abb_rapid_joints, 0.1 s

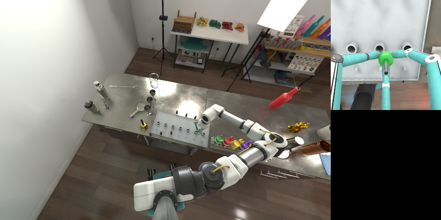R joints 73 81 -94 110 -101 71 -3, 380 -378 85, 0 0 -100, -82 -57 0, 24, tips 0 -18 199, 16 10 199, -15 9 199. Torso joints 539. Base. Camera 40 -23 1147, 49 -8 -87, -17 -98 0
MoveAbsJ [72.8,80.7,-94.1,110.5,-100.9,71.4,-2.7], vmax, fine, tool0;
g_MoveTo 24.0;
Set_thumb [0.0,-18.5,198.7];
Set_index [16.1,9.6,198.6];
Set_middle [-15.4,9.1,198.8];
Set_torso [538.8];
Set_base [0.0,0.0,0.0];

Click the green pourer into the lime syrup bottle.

MoveAbsJ [75.6,89.8,-90.6,114.9,-96.8,76.5,-8.6], vmax, fine, tool0;
g_MoveTo 9.1;
Set_thumb [0.0,-2.5,193.7];
Set_index [-3.9,-2.3,190.6];
Set_middle [5.5,-2.9,190.8];
